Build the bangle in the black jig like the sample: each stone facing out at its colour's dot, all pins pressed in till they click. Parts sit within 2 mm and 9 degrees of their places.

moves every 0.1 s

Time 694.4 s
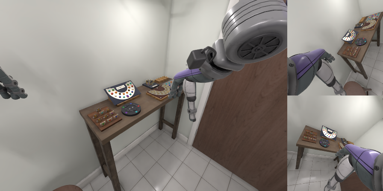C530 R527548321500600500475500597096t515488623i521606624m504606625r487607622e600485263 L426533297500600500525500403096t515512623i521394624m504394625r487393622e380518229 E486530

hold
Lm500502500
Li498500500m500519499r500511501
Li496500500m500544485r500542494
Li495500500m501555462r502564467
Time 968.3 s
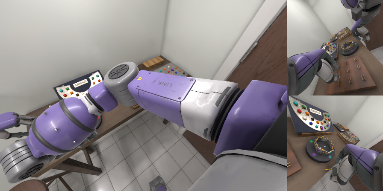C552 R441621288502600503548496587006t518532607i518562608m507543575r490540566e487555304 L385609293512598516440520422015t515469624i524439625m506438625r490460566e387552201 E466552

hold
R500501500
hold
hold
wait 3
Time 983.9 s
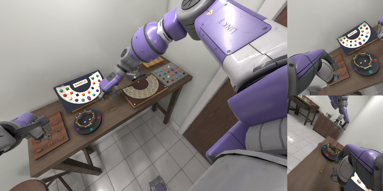C552 R457611334483598487423478440005t517532606i518562608m507543574r490540566e533523333 L417593284500600500569500428015t515469624i524439625m506438625r490460566e387550206 E466552

R494498507498476501500e476528496
R495500506499486501500e482520496
R497500503499494500500
hold
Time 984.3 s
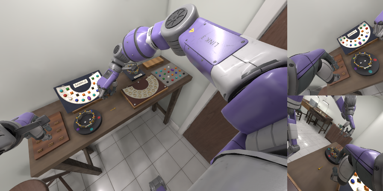C552 R455611336485597481440476424005t517532606i518562608m507543574r490540566e525533331 L417593284500600500569500428015t515469624i524439625m506438625r490460566e387550207 E466552

R500500500500500500500
hold
hold
hold
Lt500503501i500495501m500502499
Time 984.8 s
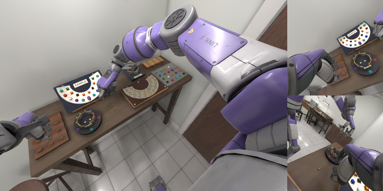C552 R455611336485597481440476424005t517532606i518562608m507543574r490540566e525533331 L417593284500600500569500428016t515469624i524439626m506438625r490460566e387550207 E466552

Lt500514503i499482503m499512489
Lt500530502i497468502m499520470
Lt501537499i494464498m500514459
Lt501530496i495474495m501506464
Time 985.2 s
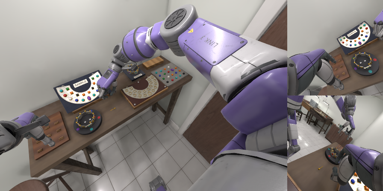C552 R455611336485597481440476424005t517532606i518562608m507543574r490540566e525533331 L417593284500600500569500428056t515501626i520403627m505457589r490460566e387550207 E466552

Li494487496m501500480
Lt500507498m501500492
Lm500500496
hold
hold
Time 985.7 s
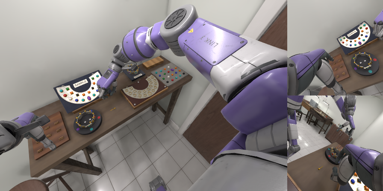C552 R455611336485597481440476424005t517532606i518562608m507543574r490540566e525533331 L417593284500600500569500428071t515512623i515395624m506456574r490460566e387550207 E466552

hold
Rt504501501i499504503m500500501
Rt524513502i498523510m499500514r500499507
Rt542530495i501553507m497528545r499508533
Rt543546482i508570490m497581545r495549553
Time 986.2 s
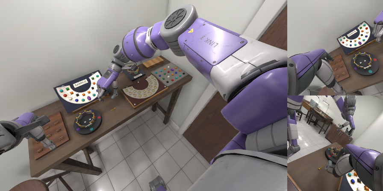C552 R455611336485597481440476424011t550550608i517599619m505553607r489541587e525533331 L417593284500600500569500428071t515512623i515395624m506456574r490460566e387550207 E466552

Rt523553470i507552484m499602516r493593532
Rt500545470i508526485m501579487r494592501
Rt486530480i504509492
Rt491512492i503506494m500510491r500519487
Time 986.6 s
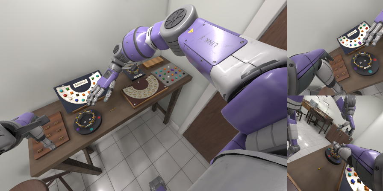C552 R455611336485597481440476424026t559602575i526640601m505647608r483638604e525533331 L417593284500600500569500428071t515512623i515395624m506456574r490460566e387550207 E466552

Rt494505497i501505495m500507493r500507493
Rt498501500r500505495
Rt498500502
Rt499500501
hold
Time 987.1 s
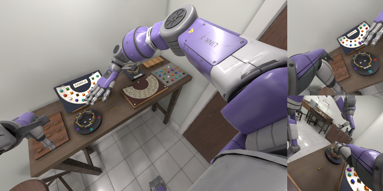C552 R455611336485597481440476424029t556604575i527644596m504653602r483644598e525533331 L417593284500600500569500428071t515512623i515395624m506456574r490460566e387550207 E466552

Rt501500499
hold
hold
Rt499500500
Rt499500500
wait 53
R496502497501499501500 Lt500492502i500503501
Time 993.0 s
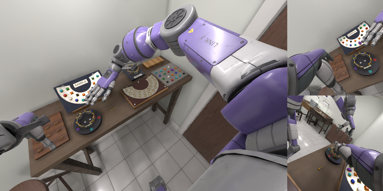C552 R455611336485597481440476424030t555604574i527644596m504653602r483644598e525533331 L417593284500600500569500428071t515512623i515395624m506456574r490460566e387550207 E466552

R493505494501498502500e498508500 Lt500487501i500508501
R490507492502496504500e498511499 Lt500485500i500511501
R490507492502494506500e498512498 Lt500488496i500512499
R490506492503493507500 Lt500490490i500512491
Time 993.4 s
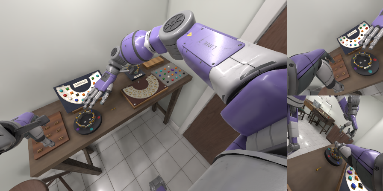C552 R451613334481597483446475420030t555604574i527644596m504653602r483644598e524536331 L417593284500600500569500428049t516496623i515407625m506456574r490460566e387550207 E466552

R492510492503493507500 Lt500488484i500514485
R492513493502494507500 Li501512484
R494515494501496505500 Lt501489491i501510490
R496514496501498503500 Lt501489497i501510497
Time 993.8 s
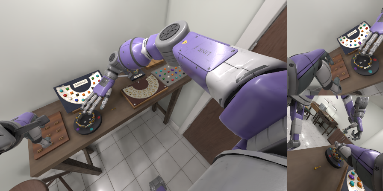C552 R448618331474595483455473415030t555604574i527644596m504653602r483644598e521541330 L417593284500600500569500428028t516483608i516424608m506456574r490460566e387550207 E466552

R498512499 Lt501490499i501510500
Lt501491499i501512500
R500502500 Li501505500
Lt501496500i501505500
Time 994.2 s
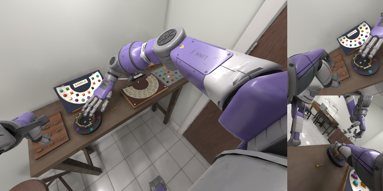C552 R447621330473595484456473415030t555604574i527644596m504653602r483644598e521543329 L417593284500600500569500428010t517471606i518436608m506457574r490460566e387550207 E466552

Lt500497500i500501499
Lt500500499i501508497m500500499r500500499
Lt500502500i500502500m500500501r500500501
Lt500498500i500500501m500500501
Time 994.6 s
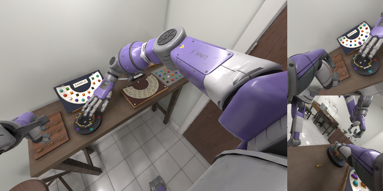C552 R447621330473595484455473415030t555604574i527644596m504653602r483644598e521543329 L417593284500600500569500428006t518470606i518441606m506457574r490460565e387550207 E466552

Lt501491497i501506497m500500499r500500499
Lt500499500i500499500m500499500r500499500
Lt500498499i500503499r500500499
Lt499503502i499496502m500500501r500500501
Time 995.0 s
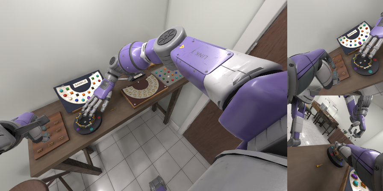C552 R447621330473595484455473415030t555604574i527644596m504653602r483644598e521543329 L417593284500600500569500428003t518466605i518441607m506456574r490459566e387550207 E466552

Lt500501501
hold
hold
hold
R500502501
